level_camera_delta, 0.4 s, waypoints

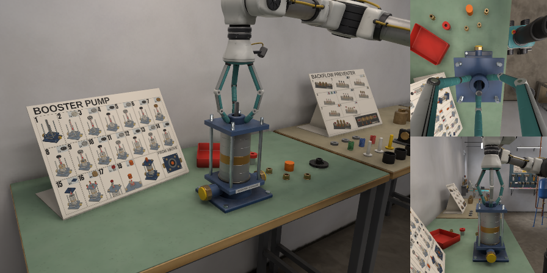R 86 227 872, 0 100 0, 5 0 -100, 41, tips 0 -26 198, 24 14 199, -24 13 199. Camera 458, 0 31 95, 100 -1 0

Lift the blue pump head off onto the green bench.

R500439500500500500485t500525492i463480485m537481485
